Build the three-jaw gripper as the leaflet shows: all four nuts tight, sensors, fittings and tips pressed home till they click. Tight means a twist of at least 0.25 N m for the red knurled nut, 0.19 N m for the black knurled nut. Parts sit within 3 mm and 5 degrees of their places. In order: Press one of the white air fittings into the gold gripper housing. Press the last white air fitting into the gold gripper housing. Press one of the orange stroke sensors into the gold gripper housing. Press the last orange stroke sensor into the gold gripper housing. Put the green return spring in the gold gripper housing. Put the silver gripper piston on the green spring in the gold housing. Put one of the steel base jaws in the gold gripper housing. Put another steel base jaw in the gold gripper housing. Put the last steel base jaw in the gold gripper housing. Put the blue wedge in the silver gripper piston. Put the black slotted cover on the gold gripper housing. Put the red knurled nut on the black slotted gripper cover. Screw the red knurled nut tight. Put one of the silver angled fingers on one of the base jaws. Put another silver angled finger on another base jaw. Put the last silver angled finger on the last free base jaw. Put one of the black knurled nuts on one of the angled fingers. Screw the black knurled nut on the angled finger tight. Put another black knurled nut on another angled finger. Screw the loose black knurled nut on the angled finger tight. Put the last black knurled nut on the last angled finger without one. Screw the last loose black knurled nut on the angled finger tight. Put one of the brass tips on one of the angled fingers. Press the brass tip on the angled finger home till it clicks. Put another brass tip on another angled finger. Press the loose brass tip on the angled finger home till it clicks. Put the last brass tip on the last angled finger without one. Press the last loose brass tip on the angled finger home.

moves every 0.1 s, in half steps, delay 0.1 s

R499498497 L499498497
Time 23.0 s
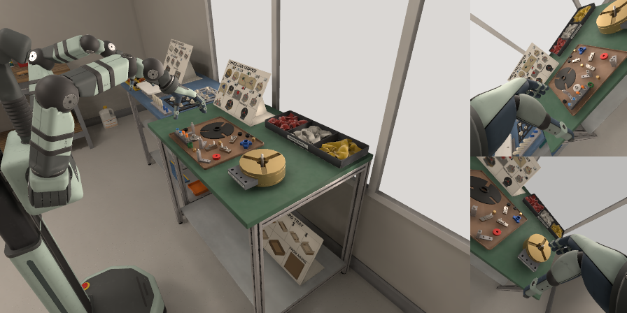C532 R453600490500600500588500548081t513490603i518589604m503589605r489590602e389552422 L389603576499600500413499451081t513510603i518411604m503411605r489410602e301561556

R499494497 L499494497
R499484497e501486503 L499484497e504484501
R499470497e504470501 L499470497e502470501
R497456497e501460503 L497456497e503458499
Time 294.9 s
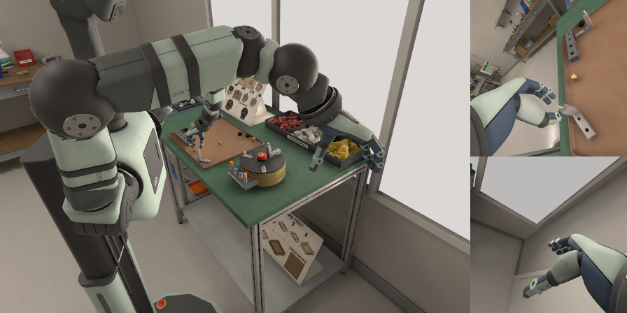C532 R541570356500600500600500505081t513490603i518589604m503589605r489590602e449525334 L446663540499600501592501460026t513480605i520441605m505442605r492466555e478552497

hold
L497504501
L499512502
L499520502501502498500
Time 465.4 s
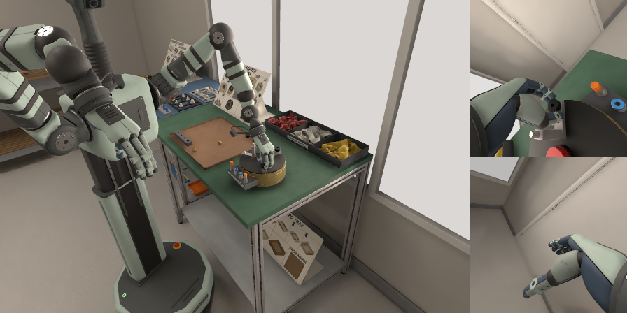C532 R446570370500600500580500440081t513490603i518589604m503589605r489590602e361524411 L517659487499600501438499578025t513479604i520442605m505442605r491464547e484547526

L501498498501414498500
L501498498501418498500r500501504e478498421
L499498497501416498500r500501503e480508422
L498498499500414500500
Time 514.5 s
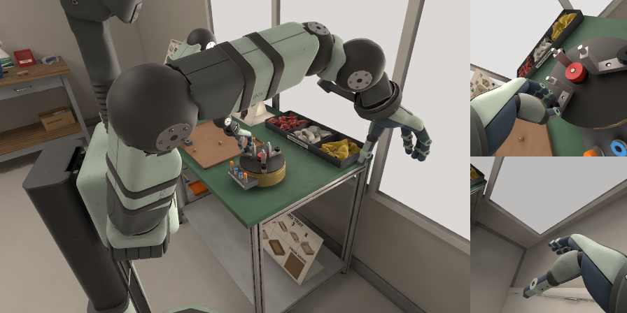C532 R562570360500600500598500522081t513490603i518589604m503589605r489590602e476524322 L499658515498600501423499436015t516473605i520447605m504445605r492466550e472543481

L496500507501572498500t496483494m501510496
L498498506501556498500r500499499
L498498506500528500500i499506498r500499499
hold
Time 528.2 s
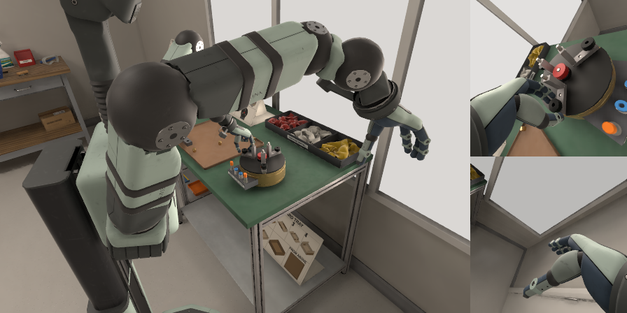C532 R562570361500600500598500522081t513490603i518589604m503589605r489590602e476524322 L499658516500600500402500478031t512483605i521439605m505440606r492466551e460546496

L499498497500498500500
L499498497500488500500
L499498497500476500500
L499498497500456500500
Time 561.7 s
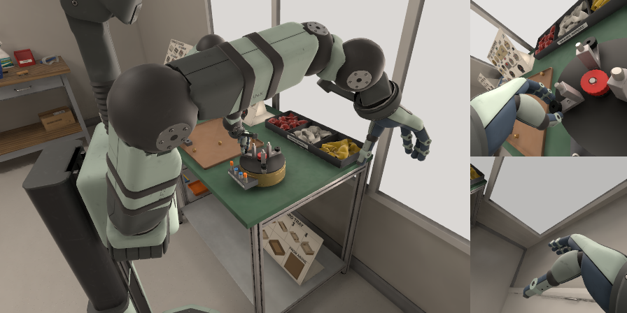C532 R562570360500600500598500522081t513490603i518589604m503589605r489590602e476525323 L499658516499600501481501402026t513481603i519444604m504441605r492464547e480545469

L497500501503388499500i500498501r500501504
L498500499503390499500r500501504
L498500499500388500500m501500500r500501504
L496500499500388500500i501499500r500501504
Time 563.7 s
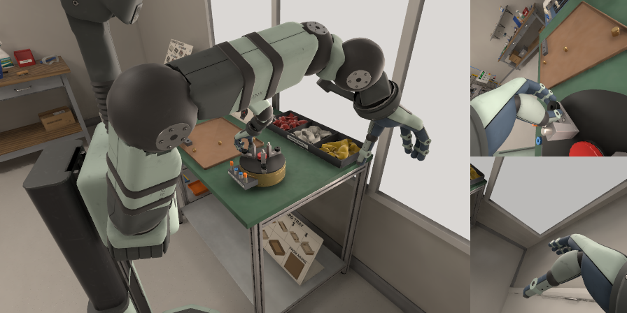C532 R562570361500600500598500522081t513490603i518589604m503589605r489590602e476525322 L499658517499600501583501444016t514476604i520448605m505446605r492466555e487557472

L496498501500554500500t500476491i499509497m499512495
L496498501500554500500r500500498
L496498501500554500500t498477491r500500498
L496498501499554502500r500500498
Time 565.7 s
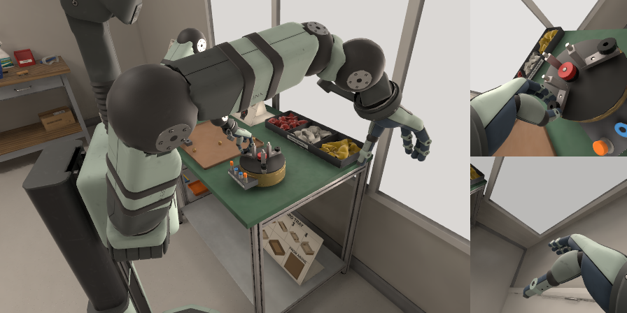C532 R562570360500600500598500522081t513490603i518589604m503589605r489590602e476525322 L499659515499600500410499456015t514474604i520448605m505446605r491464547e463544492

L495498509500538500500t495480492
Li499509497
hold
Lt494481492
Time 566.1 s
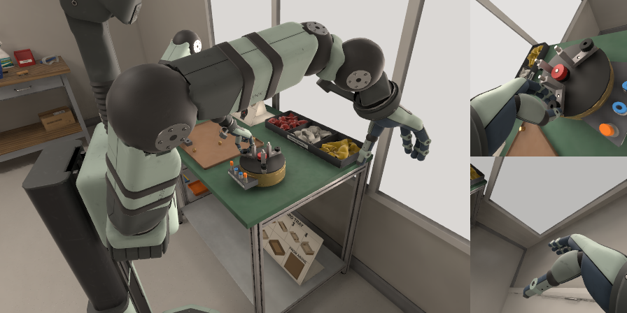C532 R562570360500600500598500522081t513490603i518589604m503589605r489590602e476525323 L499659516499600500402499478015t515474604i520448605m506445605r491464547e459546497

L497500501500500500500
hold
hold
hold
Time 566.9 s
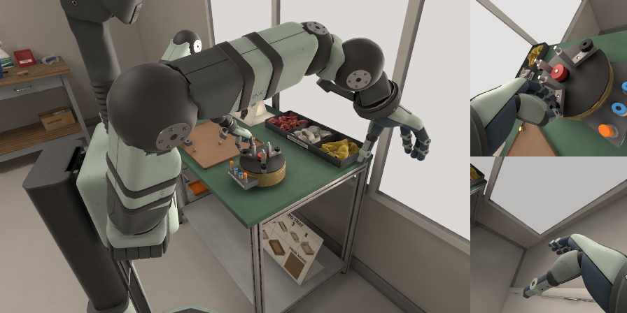C532 R562570361500600500598500522081t513490603i518589604m503589605r489590602e476525323 L499659515499600500403499477015t513474604i519448604m506445605r491464547e459545497

L498498499
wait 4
L496498505500500500500t496489497i500504499m500506498
L497498509502498501500t500499500i500501500m500501500
L497498509502488501500t500501500i500499500m500499500
L496500507502476501500
L496500505500456500500t498500500i499499500m500499500
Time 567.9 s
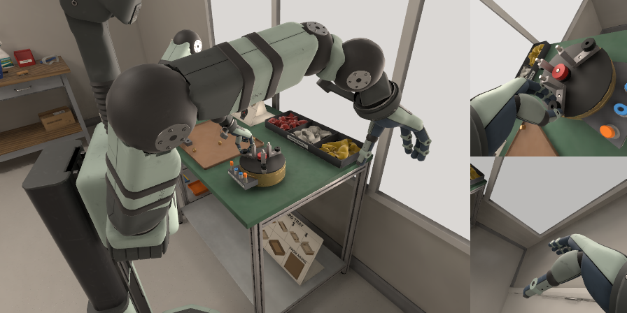C532 R562570360500600500598500522081t513490603i518589604m503589605r489590602e476525323 L499659516499600500404499474018t515477605i520447605m506445606r491464547e459545496

L497500503500438500500m500498500
L498500499502424501500t498503500i499497500m500496500e535490459
L499500497503416499500t498503499i500497499e529498470
L498496499501422498500
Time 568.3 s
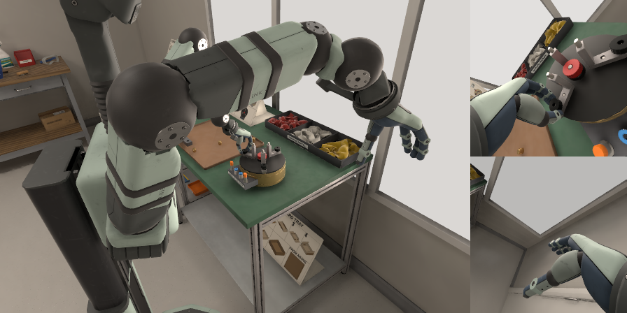C532 R562570361500600500598500522081t513490603i518589604m503589605r489590602e476525323 L499659517498600500424499435022t513479605i519445605m506443606r491464547e465543489

L498496499501436498500t500501499i500499500e547508454
L501498498502456501500i500501500
L501498498500480500500t501499500
L498498499500494500500
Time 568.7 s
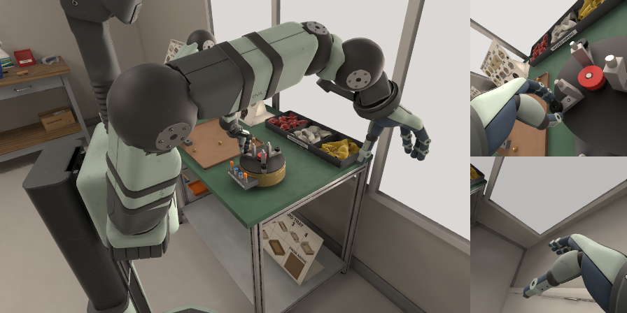C532 R562570361500600500598500522081t513490603i518589604m503589605r489590602e476525323 L499658517499600501461500408028t512482604i519442605m506440606r491464547e473544481

hold
L496500499t501498500
hold
hold
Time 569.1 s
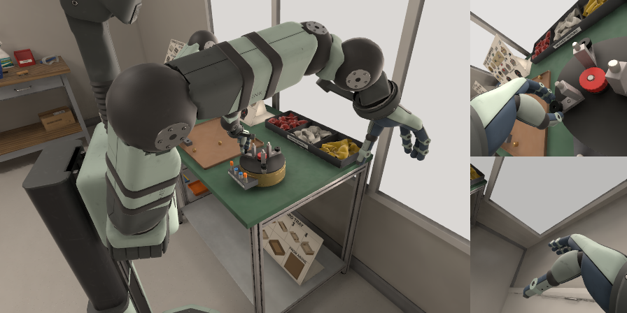C532 R562570361500600500598500522081t513490603i518589604m503589605r489590602e476525322 L499658517499600501464500407026t513481604i519443604m506440606r491464547e474544481

L497502497498500499500
L495502496
Lr500500501
L498500499t499501501i500498501r500501504
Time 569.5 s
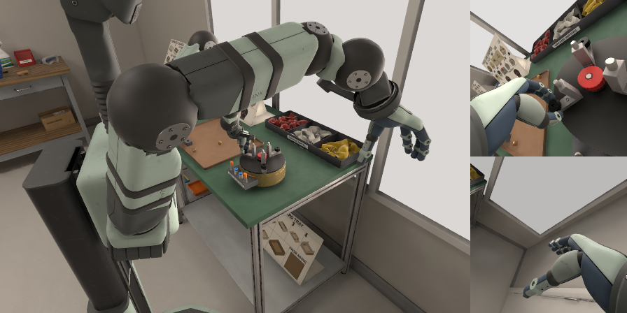C532 R562570361500600500598500522081t513490603i518589604m503589605r489590602e476525323 L499659516499600500464500407025t514480604i519443604m506440606r491464547e473544481

hold
Lt499501500r500501504
Lt500497500i500502500m499504500r501502505
Lt500494500i500505500m499506500
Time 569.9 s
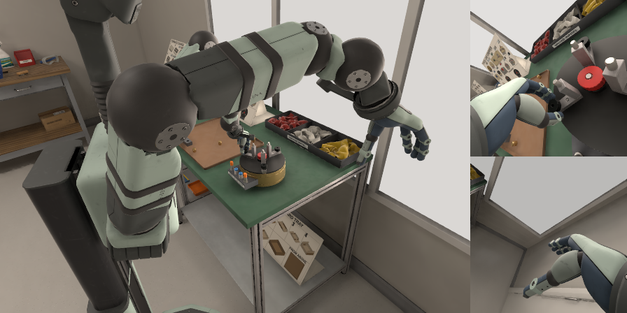C532 R562570361500600500598500522081t513490603i518589604m503589605r489590602e476525323 L499659516499600500464500407027t513481605i519441605m506440606r491465552e474544481

Lt500495500
Lt500498500i500505500m500506500r500500501
Lt500501500i501500500m500506500
Lt500491498i500504499m500504498
Lt501481494i499508497m500507496r500500498
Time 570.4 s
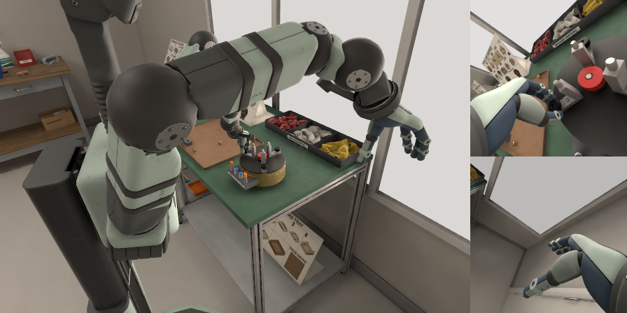C532 R562570361500600500598500522081t513490603i518589604m503589605r489590602e476525323 L499659516499600500464500407020t513479605i520445606m505447606r492467555e474544481

Lm500505496
L498498499500506500500m500507497r500500497
L498496499501516498500t501483494i499508497m499508496
L500496500501522498500r500500498
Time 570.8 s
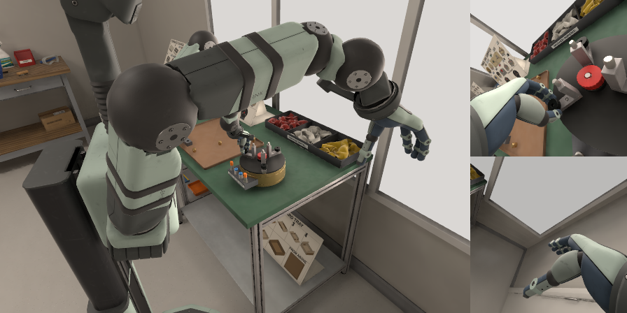C532 R562570360500600500598500522081t513490603i518589604m503589605r489590602e476525323 L499659516499600500459500409017t513476604i520446605m505446605r492466552e472544482

L500496500500524500500r500500498
L498496499500524500500t500482494m500509496r500500498
L498496499501526498500t500480493i498510497m500510496r500500498
L498498499501526498500t499477492i498511497m500511496r500500498
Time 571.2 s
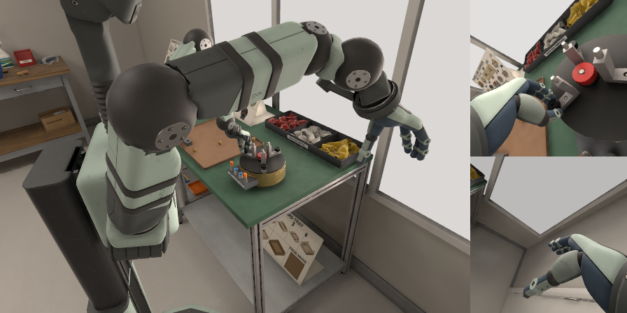C532 R562570361500600500598500522081t513490603i518589604m503589605r489590602e476525322 L499659516499600500445500416016t515476604i520446605m504447605r492466550e469543485

L498498499500526500500t499476491r500499498
L498496499500524500500t498476491i498512496
L500498500500524500500t496477491m501510495r500499499
L501498498500522500500
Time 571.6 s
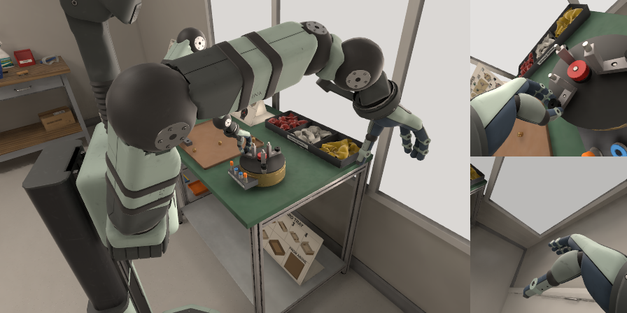C532 R562570361500600500598500522081t513490603i518589604m503589605r489590602e476525323 L499659516499600500429500430015t517475604i519446605m504448605r492465548e462543492

hold
Lt494477491r500499499
hold
hold
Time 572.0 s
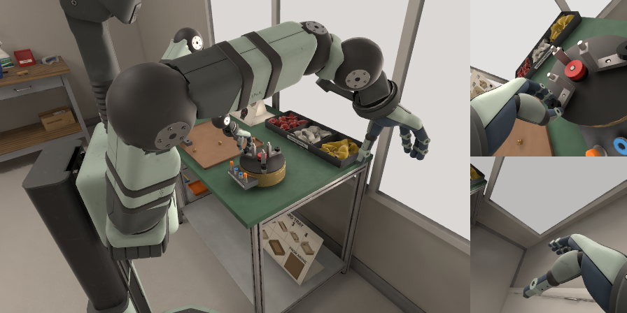C532 R562570361500600500598500522081t513490603i518589604m503589605r489590602e476525323 L499659516499600500425500433016t517475604i519446605m505448605r492465548e461543493

L498498499500510500500t493476490i499512496m500509496r500499499
L498498499500518500500
L498498499498522499500
L498496499501520498500
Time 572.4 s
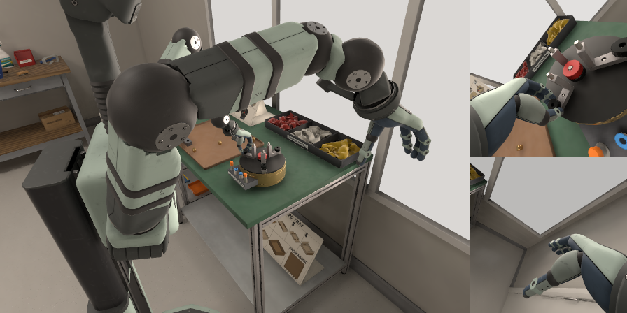C532 R562570361500600500598500522081t513490603i518589604m503589605r489590602e476525323 L499659516499600500420499440016t517475604i520446605m505448605r492464547e459544495

L498498499501512498500t492477490
hold
L499496497500502500500
Lt491477490
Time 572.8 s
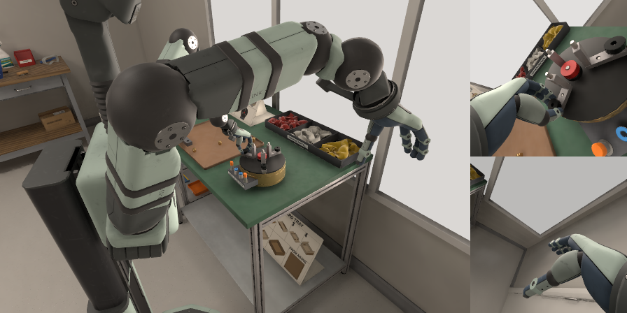C532 R562570361500600500598500522081t513490603i518589604m503589605r489590602e476525323 L499659516500600500416500446016t517475604i520446605m505448605r492464546e456544497

L498498499500504500500
L498498499500514500500
L498496499500522500500
L499496497500516500500t500479492
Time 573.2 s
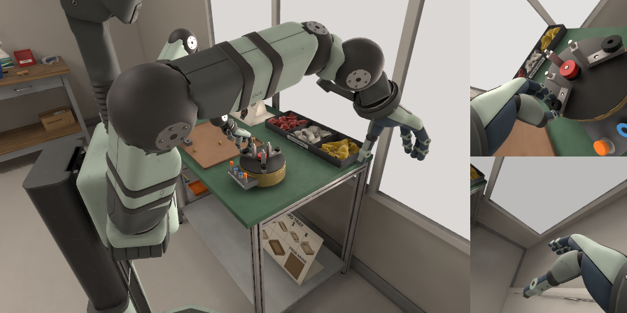C532 R562570361500600500598500522081t513490603i518589604m503589605r489590602e476525323 L499659516499600500412500453014t508474603i520446605m505449605r492464546e454545499

hold
hold
Lt502479492
Lt502484495i499510497m500506497
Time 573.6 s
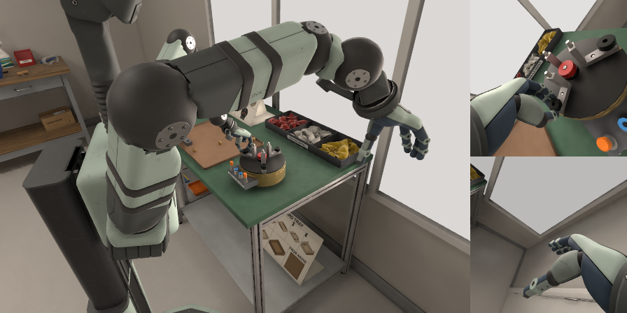C532 R562570361500600500598500522081t513490603i518589604m503589605r489590602e476525323 L499659517499600500411500455008t504469602i520447605m505451604r492464546e454545499

Lt504499500i500502499m499500500
Lt504505502i500499500m500498501
Lt504505501i499498500m500497501
Lt503505501i499498500
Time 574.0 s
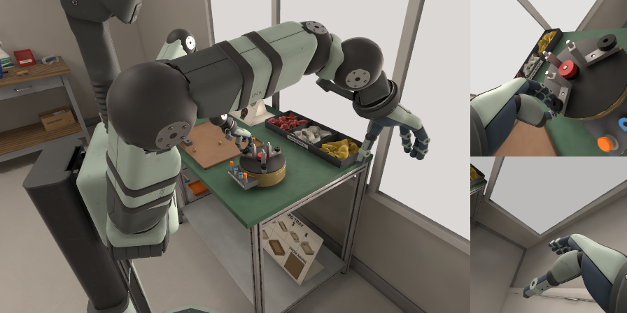C532 R562570361500600500598500522081t513490603i518589604m503589605r489590602e476525323 L499659517500600500411500455013t505473603i521445605m505449605r492464546e454545499

Li500498500m500497500
Lt502504500i500497500m500496500
Lt504506501i500496500m500493500r500501502
Lt506507501i500497500r500502505
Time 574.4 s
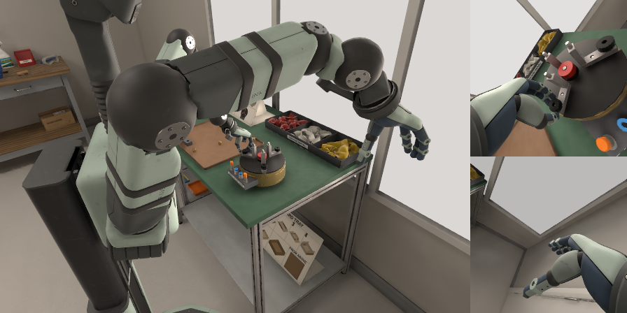C532 R562570361500600500598500522081t513490603i518589604m503589605r489590602e476525323 L499659516499600500411500455020t507477603i520443605m505446605r492464546e454544499

Lt505503501r500502506
Lr500502505
Lr500501504
Lr500500503
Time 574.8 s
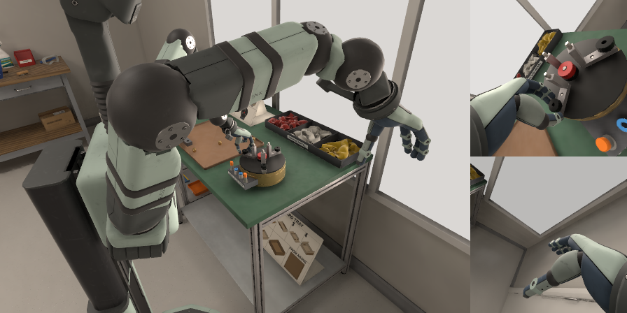C532 R562570361500600500598500522081t513490603i518589604m503589605r489590602e476525323 L499659516499600500411500455028t512481604i520440605m505441605r492466553e454544499

hold
hold
L499500497500486500500
L499500497500468500500
L499498497500446500500
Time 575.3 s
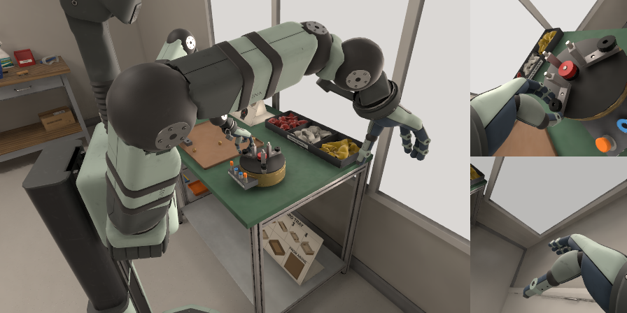C532 R562570361500600500598500522081t513490603i518589604m503589605r489590602e476525323 L499659516499600500412499452028t512481604i520440605m505441605r492466555e455544498

L499498497500430500500e559496450
L499498497500424500500
L498496499500426500500
L498496499502452501500
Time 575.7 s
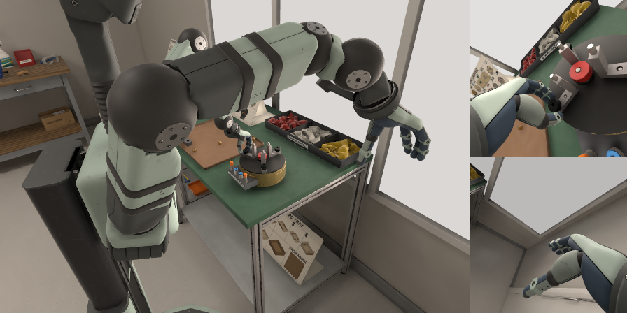C532 R562570361500600500598500522081t513490603i518589604m503589605r489590602e476525323 L499659516499600499445499417028t512481604i520440605m505441605r492466555e466544488

L498498499
hold
hold
hold
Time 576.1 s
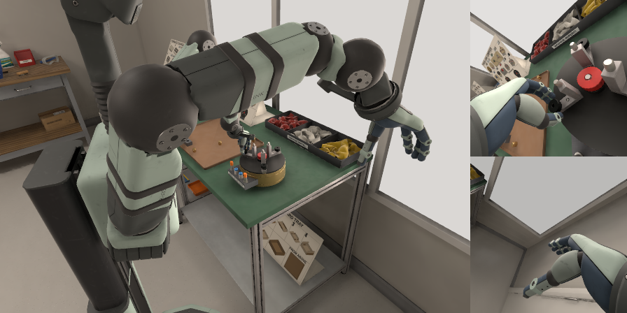C532 R562570360500600500598500522081t513490603i518589604m503589605r489590602e476525323 L499659516499600500463500407028t512481604i520440605m505441605r492466555e472544483

hold
hold
L501500498
hold
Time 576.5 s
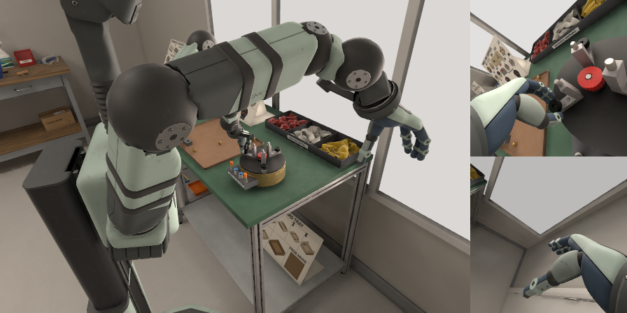C532 R562570361500600500598500522081t513490603i518589604m503589605r489590602e476525323 L499659516499600500463500407028t512481604i520440605m505441605r492466555e472544483

hold
L496498501
L494498500
hold
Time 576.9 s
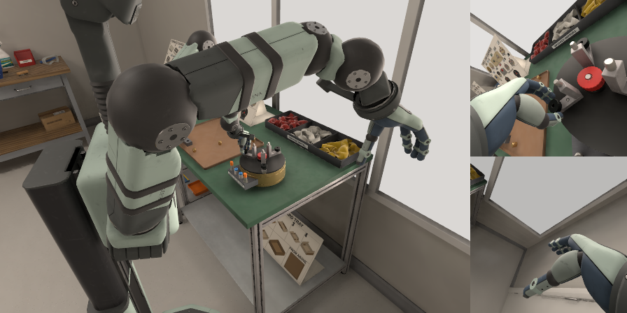C532 R562570361500600500598500522081t513490603i518589604m503589605r489590602e476525323 L499659516499600500463500407028t512481604i520440605m505441605r492466555e472544483

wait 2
Lt500498500i500503500m500503500
Lt500496500i500504500m500504500
Li500504500m500504500
Lt500496500i500504500m500504500
Lt500501500i500504500m500504500
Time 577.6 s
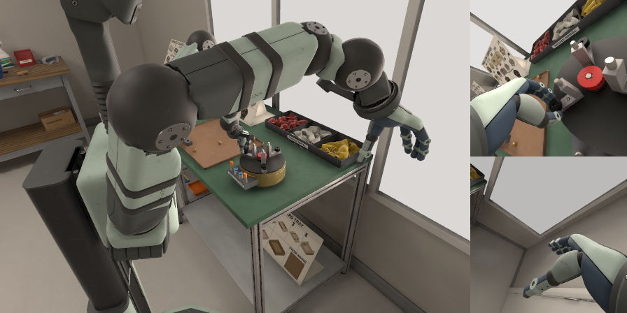C532 R562570361500600500598500522081t513490603i518589604m503589605r489590602e476525323 L499659516499600500463500407022t512478604i520444605m505444605r492466555e472544483

Li500505500m500504500
L500498500501504498500i499500500m500504500
L500498500501514498500m500504500
L498498499500522500500i499501500m500501500
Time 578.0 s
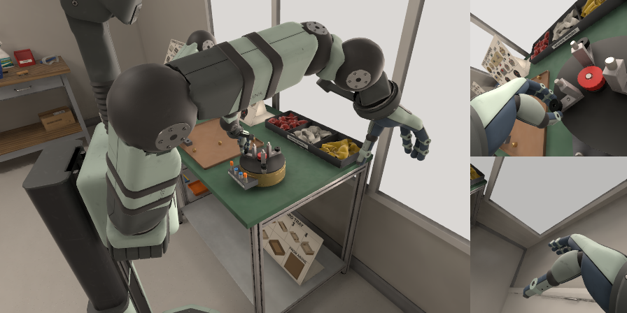C532 R562570361500600500598500522081t513490603i518589604m503589605r489590602e476525323 L499659516500600500462500407020t512480604i520446606m505448605r492466555e472544483

L498498499500526500500t501492499i500506499m500502499
L499498497500526500500t501487497i499508498m500504497r500500497
L499498497500526500500t501487497i499508498m500505498
L499498497501524498500t500485496i499509497m500506497
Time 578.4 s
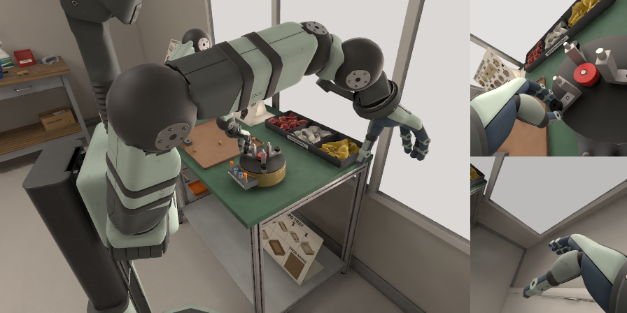C532 R562570361500600500598500522081t513490603i518589604m503589605r489590602e476525323 L499659516500600500446500416018t513478604i520446606m505450605r492466555e467543487

L499498497501524498500t500483495i499511496r500500498
L499498497500526500500t500481494i498512496m499507497r500500498
L501498498500526500500t499479493i498514495m499508496r500500498
L501498498500520500500t499477492i498515495m500509496r500500498
